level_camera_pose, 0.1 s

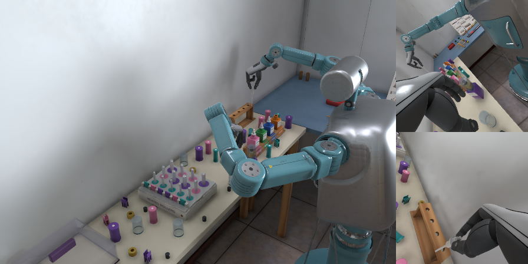R 271 765 1773, 0 100 0, -98 0 17, 1, tips 15 35 125, 16 57 126, 7 44 65. L 125 786 1209, 0 100 0, -60 0 -80, 52, tips 15 -14 125, 21 -81 126, 4 -80 126. Base. Camera 1784, -1 50 86, 100 2 0
R568691693500600500402500517001t500500500i500500500m500500500 L531697552500600500440500420052t500500500i500500500m500500500 B500500500

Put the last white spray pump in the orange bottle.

R576689683500600500402500517000t502511497i501491497m500500499
